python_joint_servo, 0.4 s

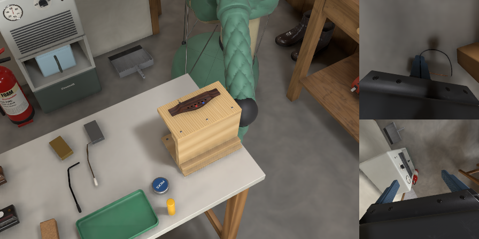R joints 118 21 -82 79 -67 111 -116, 768 2 1139, 0 0 -100, 0 100 0, 110. L joints 45 65 -126 81 52 -14 -63, 326 661 16, 0 0 -100, 90 -43 0, 1. Torso joints 362. Camera 726 1457 1867, -18 -55 -81, -93 36 -3
right.servo_j([2.057, 0.365, -1.437, 1.374, -1.164, 1.939, -2.025])
right.gripper.move(0.110)
left.servo_j([0.789, 1.142, -2.191, 1.416, 0.915, -0.253, -1.093])
left.gripper.move(0.001)
torso.move(0.362)

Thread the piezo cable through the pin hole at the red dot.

left.servo_j([0.772, 1.234, -2.115, 1.528, 0.869, -0.318, -1.109])
left.gripper.move(0.000)
